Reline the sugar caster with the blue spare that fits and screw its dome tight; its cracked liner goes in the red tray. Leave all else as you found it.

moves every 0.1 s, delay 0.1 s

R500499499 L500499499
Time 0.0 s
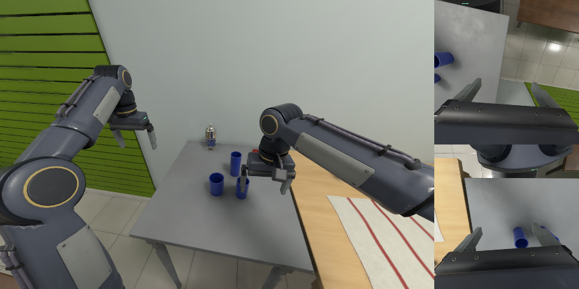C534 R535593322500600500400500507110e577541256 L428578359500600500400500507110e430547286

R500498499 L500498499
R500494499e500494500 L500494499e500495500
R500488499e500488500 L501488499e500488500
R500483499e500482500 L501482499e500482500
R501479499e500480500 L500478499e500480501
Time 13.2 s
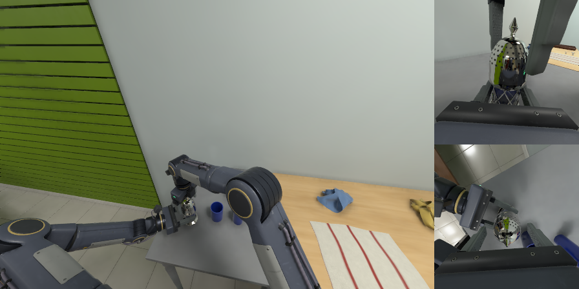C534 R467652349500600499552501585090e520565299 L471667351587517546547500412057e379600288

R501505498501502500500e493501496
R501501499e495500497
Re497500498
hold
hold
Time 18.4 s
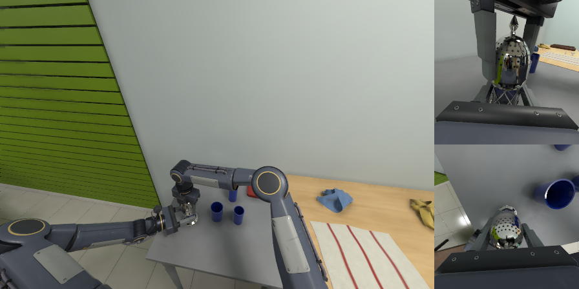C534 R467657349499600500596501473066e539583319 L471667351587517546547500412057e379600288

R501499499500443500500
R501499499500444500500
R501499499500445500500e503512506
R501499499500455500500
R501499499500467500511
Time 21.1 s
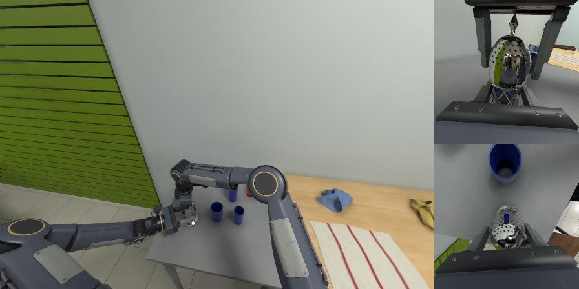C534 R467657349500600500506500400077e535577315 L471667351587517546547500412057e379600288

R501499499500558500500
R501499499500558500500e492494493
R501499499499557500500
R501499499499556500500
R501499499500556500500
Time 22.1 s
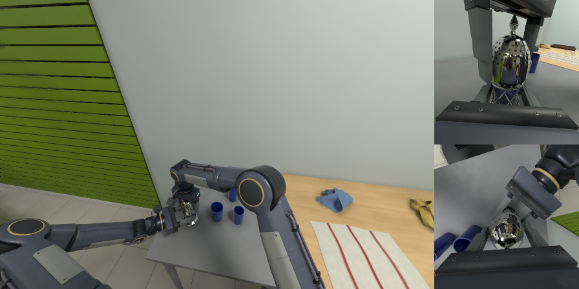C534 R467656349500600500409500542077e526568305 L471667351587517547547500412057e379600288

R501499499500556500500
R500499499500557500500
R501499499500557500500
R501500499500557500500
R501500499500555500500e489499492
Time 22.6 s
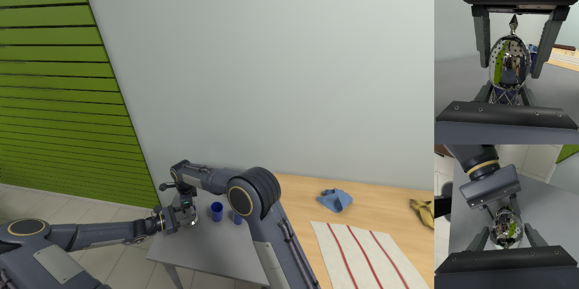C534 R467656349500600500488500599077e520566300 L471667351587517547547500412057e379600288

R501499499500545500500
R501499499500532500500
R501499499500518500500
R501499499500506500500
R501499499500501500500e496501498
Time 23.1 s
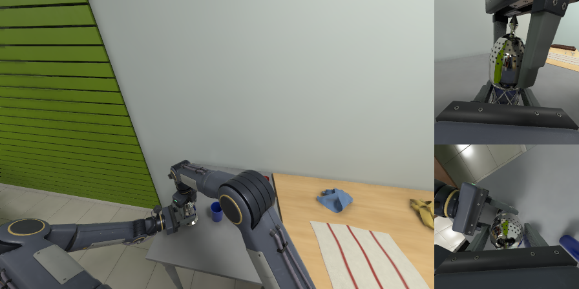C534 R468657349499600500555501583077e516565296 L471667351587517546547500412057e379600288

R501499499500500500495
hold
hold
R501499499500500500495
hold
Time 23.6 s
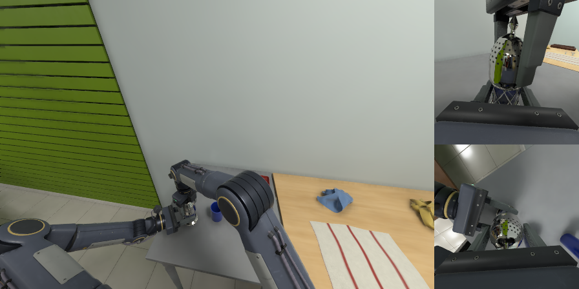C534 R468656349500600499556501583072e515565296 L471667351587517546547500412057e379600288

R501499499500500500495
hold
R501499499500500500495
R501499499500500500504
hold
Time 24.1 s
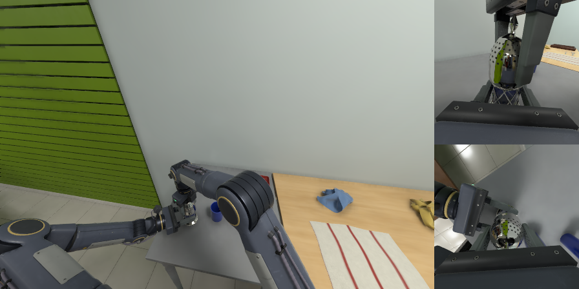C534 R468656349500600499556501583066e515565296 L471667351587517546547500412057e379600288

hold
R501499499500477500500
R501499499500454500500
R501499499500443500500
R501499499500444501500
R501499499500443501500
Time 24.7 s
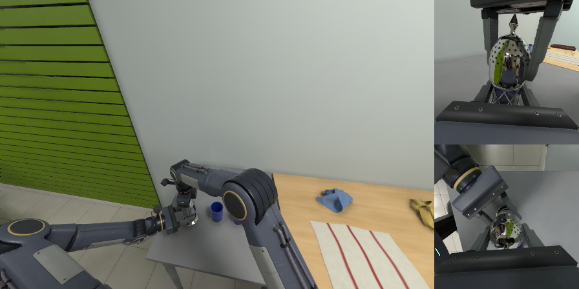C534 R468656349500600499497501600066e518566298 L471667351587517546547500412057e379600288

R501499499500444501500
R501499499500443501500
R501499499500443500500e513506513
R501499498500442500500
R501499498500444501500
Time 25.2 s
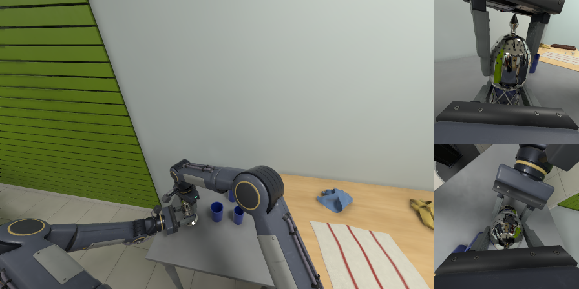C534 R468656349500600500413500550066e524568304 L471667351587517546547500412057e379600288

R501499498500443501500
R501499498500444500500
R501499498500443500500
R501499498499444500500
R501499498499442500500
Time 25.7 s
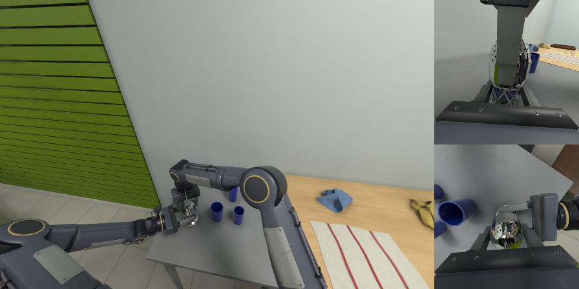C534 R467656349500600500413500451066e530571309 L471667351587517547547501412057e379601288

R501499498500444501500e510511511
R501499498500443501500
R502499499499444500500
R502499499499443500500
R502499499500444500500
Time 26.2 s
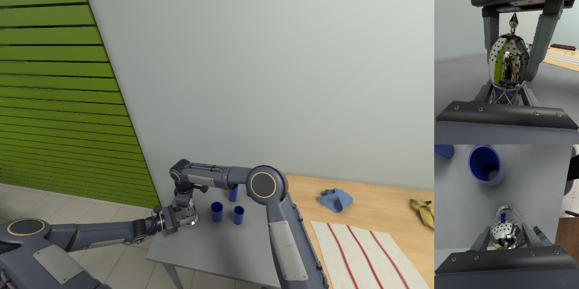C534 R467656349500600500496500400066e534575313 L471667351587517546547500412057e379600288

R502499499500443500500
R501499499500444500500e506512509
R502499499499444500500
R502499499500443500500
R502499499500443500500
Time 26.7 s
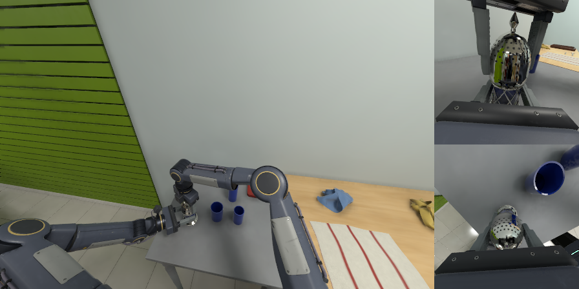C534 R467656349499600500584500445066e538580317 L471667351587517546547500412057e379600288

R501499499500443500500
R501499499500444500500e503513507
R501499499500445500500
R501499500500443500500
R501499500500445500500
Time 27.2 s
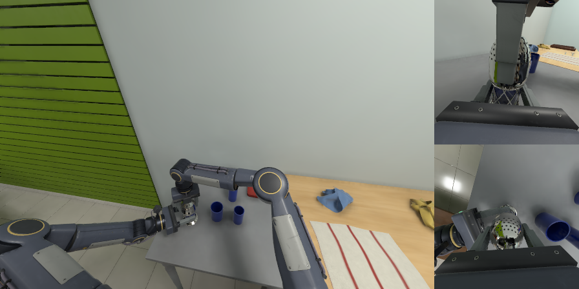C534 R467655349500600500590500543066e540585321 L471667351587517546547500412057e379600288

R501499499500454500500
R501499499500465500500
R501498499500481500500e501505503
R501497499
hold
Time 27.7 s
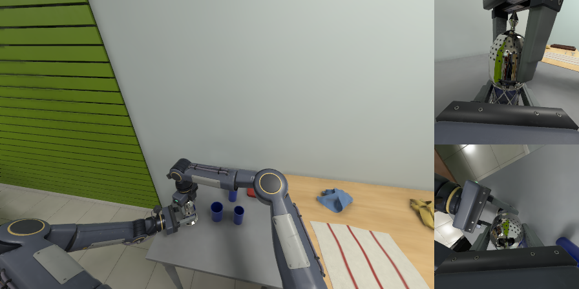C534 R468655349500600499549500587066e541589322 L471667351587517546547500412057e379601288

hold
R500494499
R500488499 L501500499500500501517
R501479499
R502473498
R509472496500503500500
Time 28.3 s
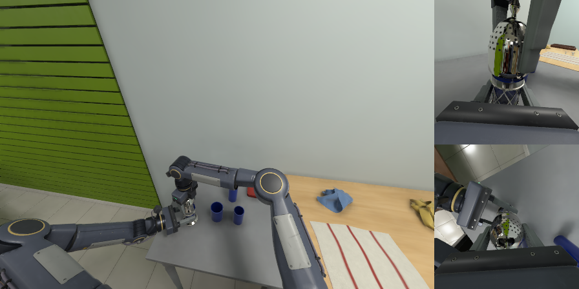C534 R468651349500600499549500587066e541587321 L471667351587517547547500412057e379600288

R519476494500507500500
R535485490500512500500
R548491487500516500500e548485493 L501498499
R553495485500517500500 L501495499499500502500
R554495486500518500500 L500491499497500506500
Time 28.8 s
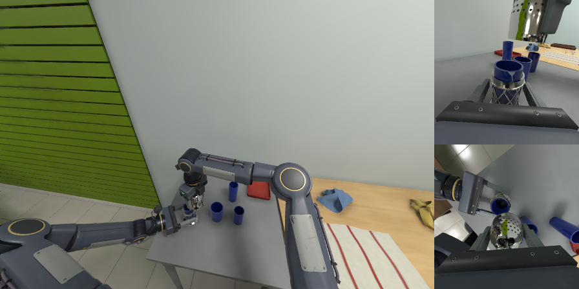C534 R480641346500600500562500579066e554578318 L471667351587518546547500412074e379600288

R553495485499518500500 L500485498495500510500
R553495485499518500500 L499481498493500514500
R555495485500519500500 L499478498491501516500
R554494485500518500500 L499479498492500515495
R553494485500518500500 L499484498494500511500
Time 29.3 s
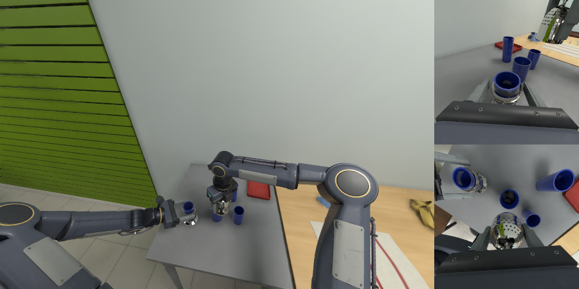C534 R508639339499600500584500554066e579568306 L470660351582538543547500411074e389578286

R553495485499518500500e535486461 L499489499496500508500
R553495486499518500500e531487459
R551495487499517500500 L501498500500500501495
R544496488500515499500 L500499499
R535497490500512499500 L500499499500500500495
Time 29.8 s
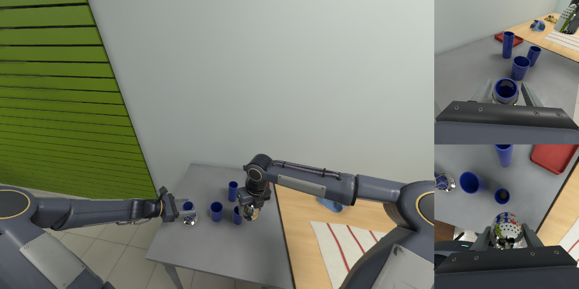C534 R535636332499600500597501524066e596560284 L469655351576551540547500412065e398565284

R524497493500509500500
R516498495500506500500
R507499497
hold
hold
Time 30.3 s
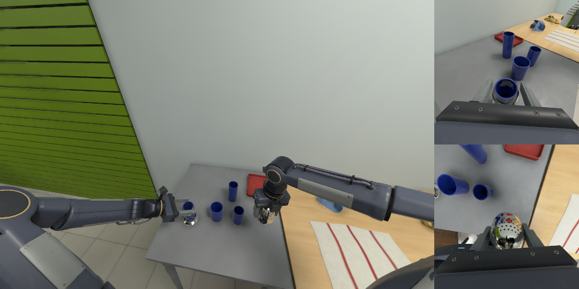C534 R547636329499600500600501510066e599556273 L469655351576551540547500412060e398565284

L500499499501500500495
hold
L500500499500500500500
L500500499500500500495
L500499499500500500495
L500499499500500500495
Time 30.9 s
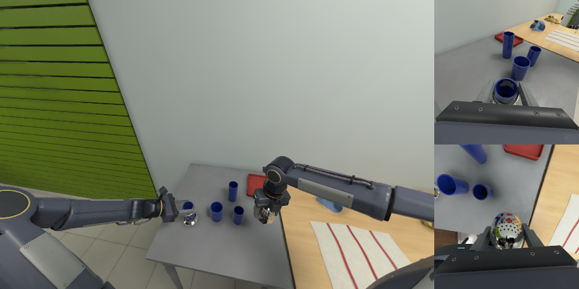C534 R547636329499600500599501510066e599556273 L469655351576550540547500412052e398565284

L501499499500500500495
hold
L500499499500500500495
L500499499
L500499499500500500504
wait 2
L500494499
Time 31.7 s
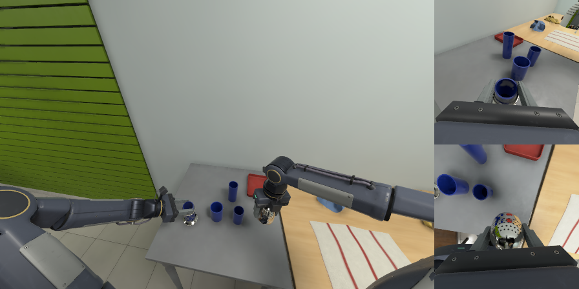C534 R547636329499600500599501510066e599556273 L469655351576551540547500412049e398565284

L500487499
L501476499
L501468499
L500464499
L500465499
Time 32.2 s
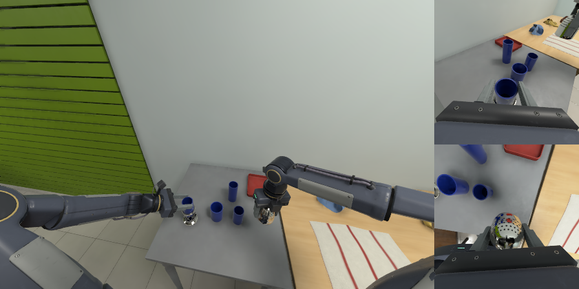C534 R547636329499600500599501510066e599556273 L469644351576551540547500412049e403558279

L501464499
L502465499
L507468502501501500500
L513474506501502500500
L525482512500504499500
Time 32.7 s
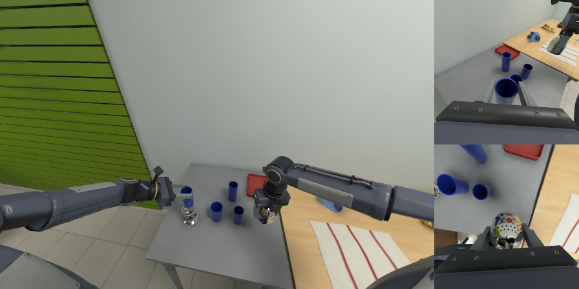C534 R547636329499600500599501510066e598556273 L471627351576551540546501411049e413548269

L535489517500505499500
L544496521500505500500
L548499523500505500500
L549500524501506500500
L551501525501507500500
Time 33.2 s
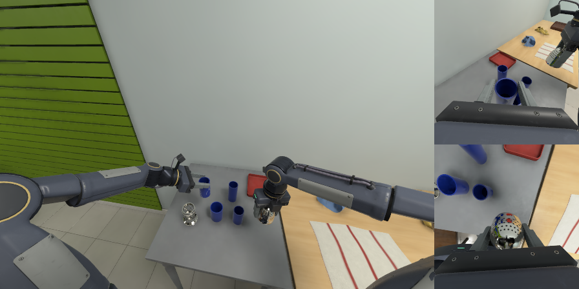C534 R547635329499600500599501510066e599556273 L492624362580551532537500407049e413552281

L549501524500506500500
L551501524500506500500
L550501524501506500500
L550501525501506499500
L550501525500506499500e534522537
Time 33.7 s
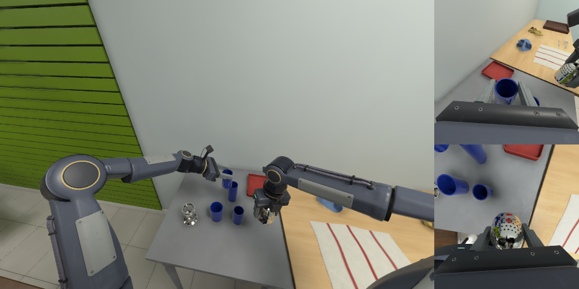C534 R547636329499600500599501510066e598556273 L518625375583551522526500403049e424560304

L550501525500506500500
L549501525501506500500
L549500524501506500500
L549501525500507500500
L548501525501506499500
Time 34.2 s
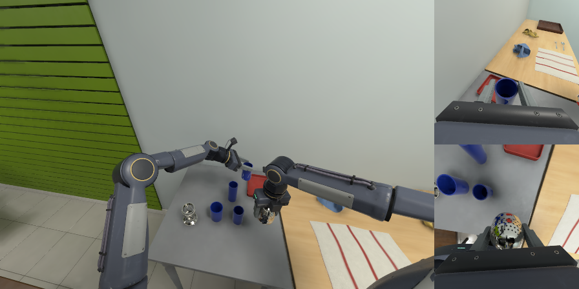C534 R547635329499600500599501510066e598556272 L544625388585551512514500401049e445572321

L545504523501506499500
L539508519501505499500
L527517513500503500500
L515526507
L504532503
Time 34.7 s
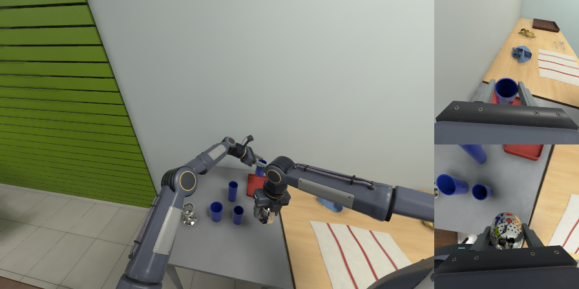C534 R547635328499600500599501510066e598556272 L564631398586551504505500400049e470591329

L499533501501500499500
L498534499
L498530499
L499521498
L499512499
